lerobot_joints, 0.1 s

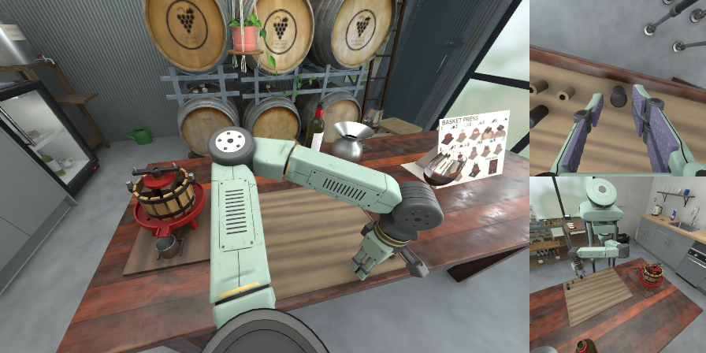R joints -17 107 86 130 74 82 41, 455 -276 58, -1 0 -100, -45 90 0, 40. Torso joints 615. Base. Head 0 40. Camera 241 0 554, 77 0 -64, 0 -100 0
{"j1.pos": -17.2, "j2.pos": 107.3, "j3.pos": 85.6, "j4.pos": 130.3, "j5.pos": 73.6, "j6.pos": 81.9, "j7.pos": 40.8, "grip.pos": 34, "t1.pos": 615.2, "forward.pos": 0.0, "left.pos": 0.0, "turn_left.pos": 0.0, "pan.pos": 0.0, "tilt.pos": 40.0}

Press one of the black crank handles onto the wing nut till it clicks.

{"j1.pos": -17.0, "j2.pos": 106.5, "j3.pos": 87.6, "j4.pos": 130.9, "j5.pos": 75.6, "j6.pos": 80.8, "j7.pos": 40.4, "grip.pos": 34, "t1.pos": 615.2, "forward.pos": -0.1, "left.pos": 0.1, "turn_left.pos": 0.0, "pan.pos": -0.1, "tilt.pos": 40.0}
